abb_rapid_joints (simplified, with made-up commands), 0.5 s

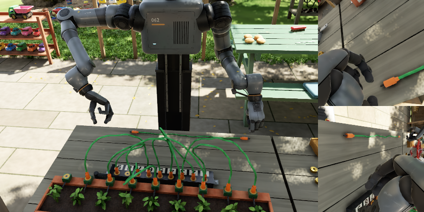R joints -26 88 -3 130 107 -36 -116, 411 -300 161, 63 8 -77, -37 91 -20, 30, tips 17 24 124, 26 70 125, 6 70 125, -13 40 67. L joints -39 13 5 129 13 -65 4, 298 386 62, -19 1 -98, -97 -17 18, 12, tips 17 -26 108, 26 -66 109, 6 -44 75, -13 -40 67. Torso joints 755. Base. Camera 1343 85 879, -82 -10 -56, -10 99 -4
T_ROB_R: MoveAbsJ [-25.7,88.3,-3.2,129.6,106.7,-36.2,-116.1], v10, fine, tool0;
T_ROB_R: g_MoveTo 30.0;
T_ROB_R: Set_thumb [16.9,23.6,124.0];
T_ROB_R: Set_index [25.7,70.4,124.8];
T_ROB_R: Set_middle [5.6,69.8,124.9];
T_ROB_R: Set_ring [-13.1,40.2,66.9];
T_ROB_L: MoveAbsJ [-39.1,13.4,4.9,129.2,13.2,-65.4,3.6], v10, fine, tool0;
T_ROB_L: g_MoveTo 12.1;
T_ROB_L: Set_thumb [17.5,-26.3,107.9];
T_ROB_L: Set_index [25.7,-66.0,108.8];
T_ROB_L: Set_middle [5.6,-43.7,75.0];
T_ROB_L: Set_ring [-13.1,-40.2,66.7];
Set_torso [754.9];
Set_base [0.0,0.0,0.0];

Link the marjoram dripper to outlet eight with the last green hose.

T_ROB_R: MoveAbsJ [-25.5,88.3,-3.3,129.7,106.6,-36.2,-115.9], v10, fine, tool0;
T_ROB_R: g_MoveTo 29.9;
T_ROB_R: Set_thumb [17.0,23.5,124.0];
T_ROB_R: Set_index [25.5,70.4,124.7];
T_ROB_R: Set_middle [5.6,69.3,124.9];
T_ROB_R: Set_ring [-13.0,40.9,67.1];
T_ROB_L: MoveAbsJ [-41.3,12.8,-0.6,120.2,9.8,-43.9,6.0], v150, fine, tool0;
T_ROB_L: g_MoveTo 11.9;
T_ROB_L: Set_thumb [17.5,-25.8,107.3];
T_ROB_L: Set_index [25.6,-65.6,108.9];
T_ROB_L: Set_middle [5.6,-43.7,74.6];
T_ROB_L: Set_ring [-13.1,-40.0,66.9];
Set_base [0.2,0.0,0.0];
